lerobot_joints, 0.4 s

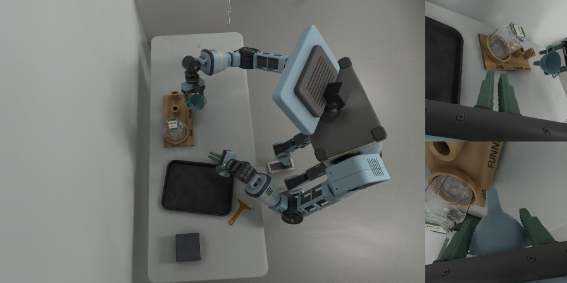R joints 70 44 -22 80 -97 97 88, 567 -341 149, 10 54 -83, -93 -25 -28, 71. L joints 59 10 -36 109 -143 67 28, 555 -37 186, 52 -69 -50, -52 -72 46, 8. Torso joints 409. Base. Camera 649 393 1562, -8 -34 -94, -97 25 -1
{"right_j1.pos": 69.7, "right_j2.pos": 44.5, "right_j3.pos": -21.9, "right_j4.pos": 80.4, "right_j5.pos": -97.1, "right_j6.pos": 96.8, "right_j7.pos": 87.6, "right_grip.pos": 64, "left_j1.pos": 59.2, "left_j2.pos": 10.2, "left_j3.pos": -36.0, "left_j4.pos": 108.8, "left_j5.pos": -143.1, "left_j6.pos": 66.6, "left_j7.pos": 28.4, "left_grip.pos": 8, "t1.pos": 408.7, "forward.pos": 0.0, "left.pos": 0.0, "turn_left.pos": 0.0}

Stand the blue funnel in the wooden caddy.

{"right_j1.pos": 72.8, "right_j2.pos": 41.2, "right_j3.pos": -19.9, "right_j4.pos": 69.3, "right_j5.pos": -96.0, "right_j6.pos": 93.3, "right_j7.pos": 94.5, "right_grip.pos": 56, "left_j1.pos": 59.2, "left_j2.pos": 10.2, "left_j3.pos": -36.0, "left_j4.pos": 108.8, "left_j5.pos": -143.1, "left_j6.pos": 66.6, "left_j7.pos": 28.3, "left_grip.pos": 8, "t1.pos": 408.7, "forward.pos": 0.0, "left.pos": 0.0, "turn_left.pos": 0.0}
